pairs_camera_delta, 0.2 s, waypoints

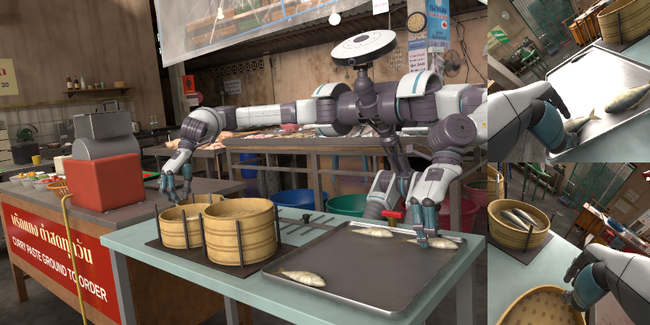R -222 120 1365, 12 98 15, -70 19 -69, 19, tips 22 38 153, 30 77 155, 5 77 154. L 428 172 904, 10 98 16, 67 -18 72, 20, tips 21 -29 153, 23 -86 155, 9 -55 93. Base. Camera 379, -11 -98 -15

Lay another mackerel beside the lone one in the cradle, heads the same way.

R: position x=+0 y=+0 z=+0 grip=+1 thumb thumb_x=+0 thumb_y=+0 thumb_z=-1 index index_x=+0 index_y=+0 index_z=+0 middle middle_x=+0 middle_y=+0 middle_z=+0 | L: position x=+11 y=+4 z=-10 rotation rx=+0.1 ry=+0.0 rz=-0.1 grip=+1 thumb thumb_x=+0 thumb_y=+0 thumb_z=+0 index index_x=+0 index_y=+0 index_z=+0 middle middle_x=+0 middle_y=+0 middle_z=+0 | base forward=+0 left=+0 turn_left=+0.0
